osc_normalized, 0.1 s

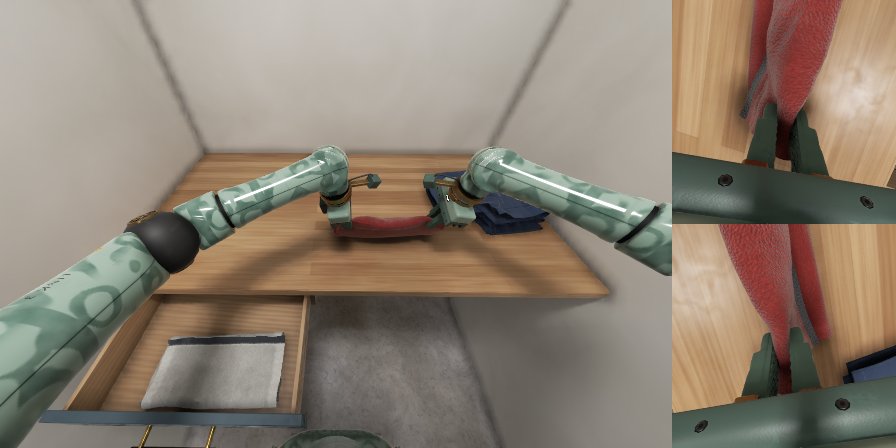R 593 -255 897, 26 21 -94, 96 0 27, 12. L 589 -30 897, 24 -22 -95, -97 1 -24, 13. Base. Head 0 46. Camera 167 0 1325, 70 0 -72, 0 -100 0

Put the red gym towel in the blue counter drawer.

[-0.020, 0.019, 0.092, -0.001, -0.025, -0.001, 0.85, -0.017, 0.022, 0.092, 0.000, -0.024, 0.000, 0.84, 0.000, 0.000, 0.000, 0.000, 0.000]
